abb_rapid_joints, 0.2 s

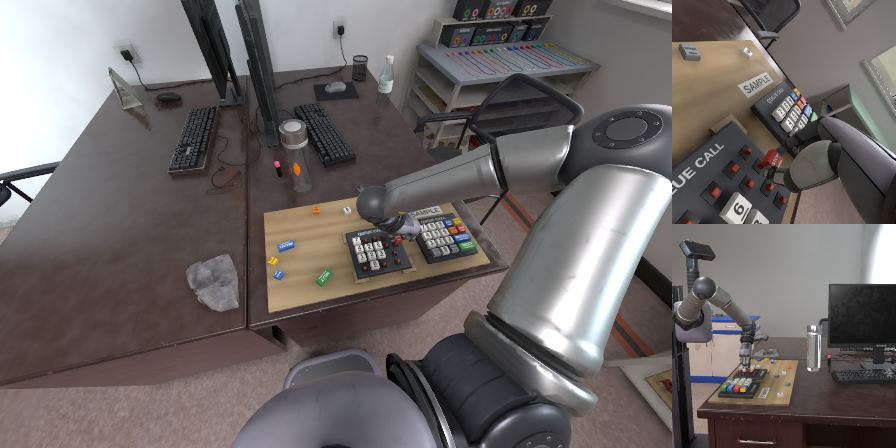R joints 138 41 26 127 88 83 -22, 385 -248 67, 0 0 -100, -1 -100 0, 8, tips 12 24 105, 13 52 105, 6 37 54, -8 36 48. Torso joints 670. Base. Camera 121 -18 572, 56 -13 -82, -22 -97 0
MoveAbsJ [137.8,40.9,25.8,127.3,88.4,83.1,-21.8], vmax, fine, tool0;
g_MoveTo 8.2;
Set_thumb [12.3,24.1,104.6];
Set_index [12.8,52.4,105.2];
Set_middle [5.8,37.3,54.4];
Set_ring [-8.4,35.8,48.2];
Set_torso [670.4];
Set_base [0.0,0.0,0.0];

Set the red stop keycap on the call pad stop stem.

MoveAbsJ [135.7,40.3,25.7,126.8,87.5,82.0,-20.2], vmax, fine, tool0;
g_MoveTo 0.0;
Set_thumb [12.6,31.6,102.3];
Set_index [13.8,45.6,103.3];
Set_middle [5.8,37.4,54.3];
Set_ring [-8.3,35.5,48.4];
Set_base [0.0,0.2,0.0];
